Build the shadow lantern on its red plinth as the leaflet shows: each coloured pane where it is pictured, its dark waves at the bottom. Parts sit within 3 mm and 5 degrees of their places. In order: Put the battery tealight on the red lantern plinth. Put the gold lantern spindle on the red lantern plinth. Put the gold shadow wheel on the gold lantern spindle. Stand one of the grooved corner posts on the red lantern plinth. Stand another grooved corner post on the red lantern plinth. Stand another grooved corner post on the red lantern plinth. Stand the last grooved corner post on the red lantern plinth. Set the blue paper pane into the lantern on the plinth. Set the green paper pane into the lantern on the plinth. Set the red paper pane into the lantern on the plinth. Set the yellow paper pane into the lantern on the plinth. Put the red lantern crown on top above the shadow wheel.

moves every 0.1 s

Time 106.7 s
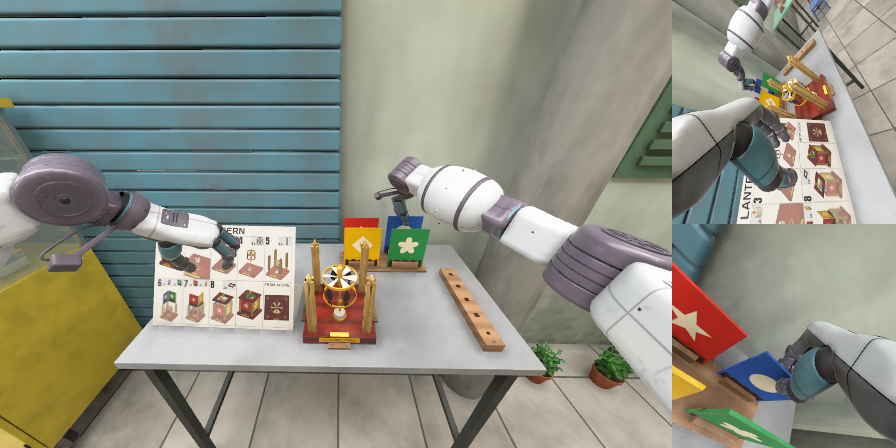C528 R568601445535594500501499600000t521547653i534566655m509567654e606557318 L429578350485591538407500463051t521477653i534407655m509406655e335550244 E500529

R500465500500498500500
R500455499500494500500
R500450499500491500500e506475499
R500446499500487500500
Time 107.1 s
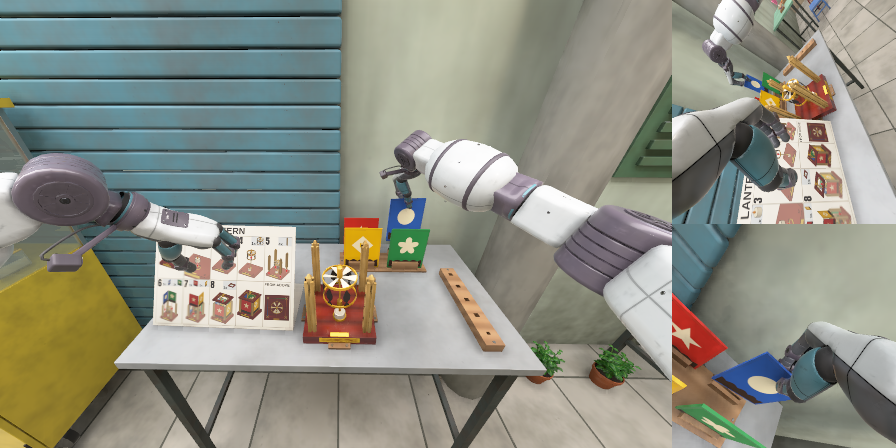C528 R568581445535594504491499600000t521547653i534565655m509568654e608549318 L429578350485591538407501463051t521477653i534407655m509406655e335550244 E500529

R498447498500484500500
R488450495499482500500
R477454493499482500500
R468459490500482500500e497482501
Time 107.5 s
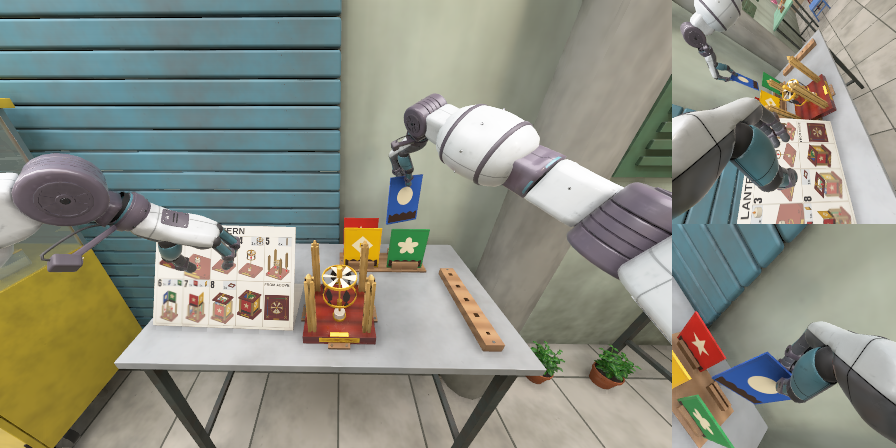C528 R562562443533594512468500595000t521547653i534565655m509568654e609541318 L429578350485591538407500463051t521477653i534407655m509406655e335550245 E500529

R462464486500482500500
R459469482500481500500
R458473480500481500500
R458476478499482500500
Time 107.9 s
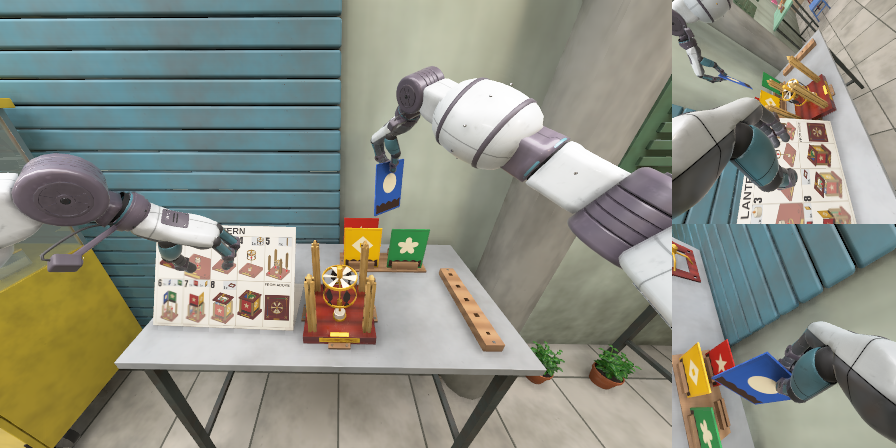C528 R543546435529593522440499580000t521547653i534565655m509568654e607536318 L429578350485591538407500463051t521477653i534407655m509406655e335550245 E500529

R457478476499482501500e494493502
R458481473499482501500e496494501
R459482470499482500500e495495502
R459485468499482500500e494496503
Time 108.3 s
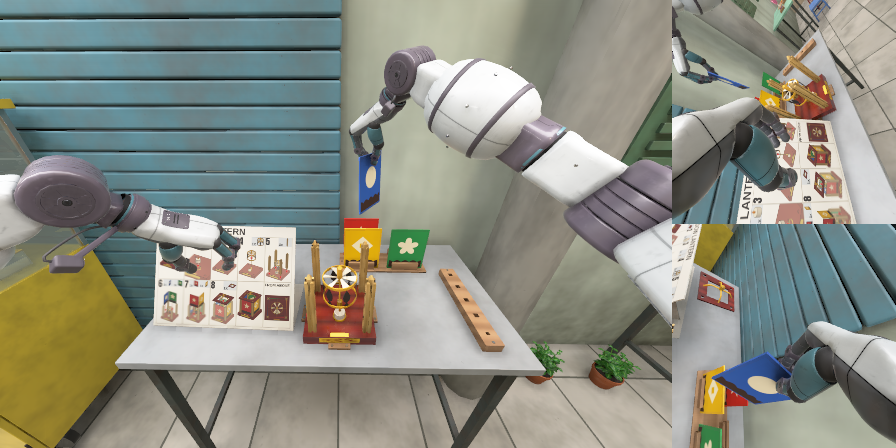C528 R525538423522593529420500560000t521547653i534565655m509568654e605533319 L429579350485591538407500463051t521477653i534407655m509406655e335550245 E500529

R459485467499482500500
R461487465499482500500
R463489463499481501500t502511497i498494498m499495498
R465491461499481501500
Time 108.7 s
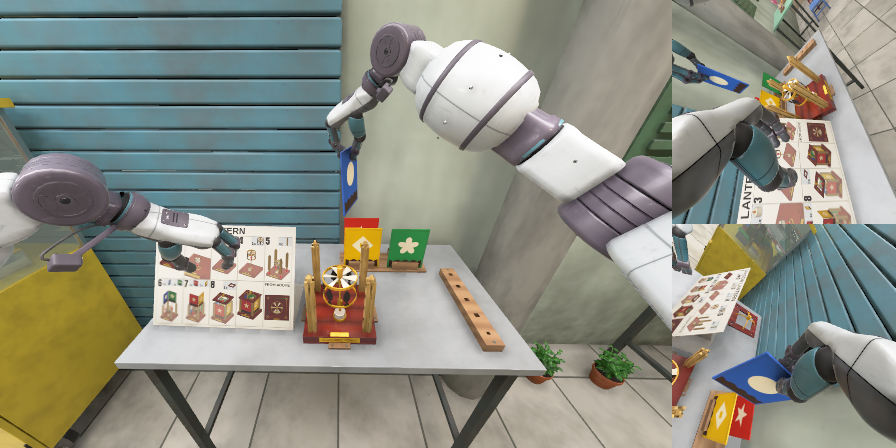C528 R508532407513593534406500535000t521547653i534566655m509567654e603533320 L429578350485591538407501463051t521477653i534407655m509406655e335550244 E500529

R466493459498482500500
R468496457498482500500e494501503
R469498456499482500500e496502502
R472502454499485500500e497505502
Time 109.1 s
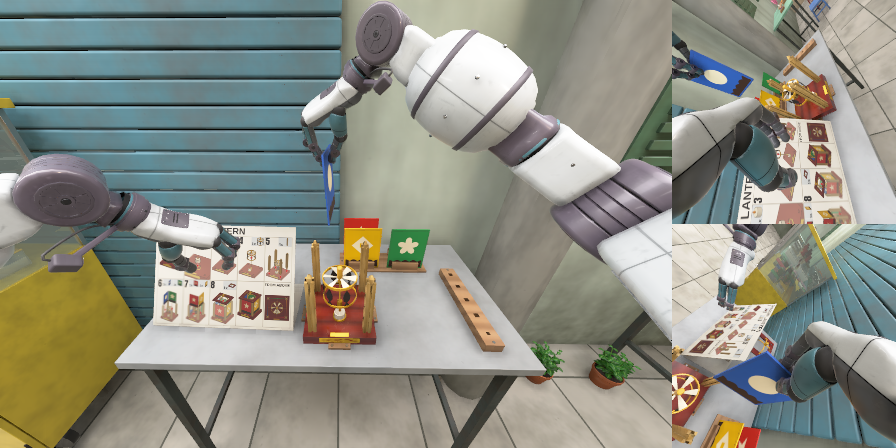C528 R494530388504593536400501509000t521547653i533566655m508567654e601534321 L429578350485591538407501463051t521477653i534407655m509406655e335550245 E500529

R474507454498489500500e499507501
R479514458498494500500
R484520465
R491529478
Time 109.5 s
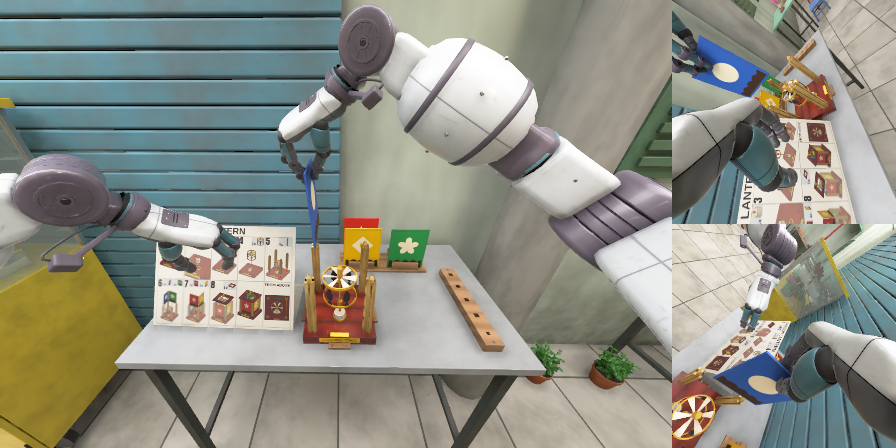C528 R485537372502593536400501501000t521547653i533566655m508567654e602538321 L429578350486591538407501463051t521477653i534407655m509406655e335550245 E500529

R496532491499500501500
R499529498
R500520500
R500509500
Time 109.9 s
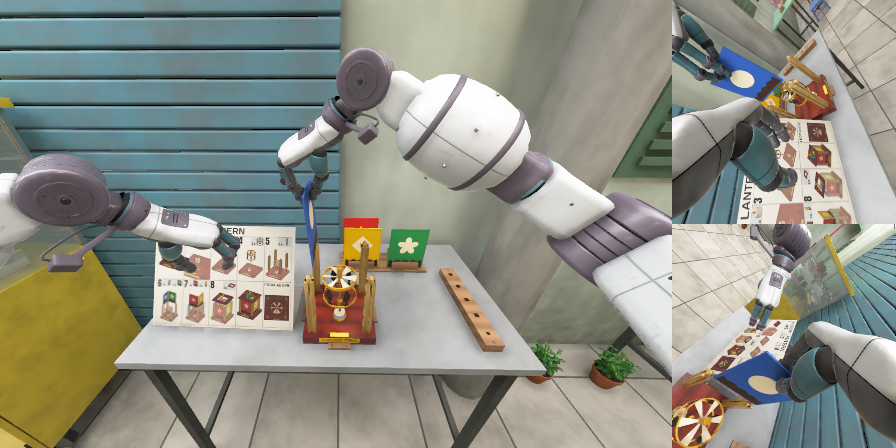C528 R485547370501594535400500501000t521547653i533566655m508567654e604545320 L429578350485591538407500463051t521477653i534407655m509406655e335550244 E500529

R500502499
hold
hold
hold
R501503501500500502500
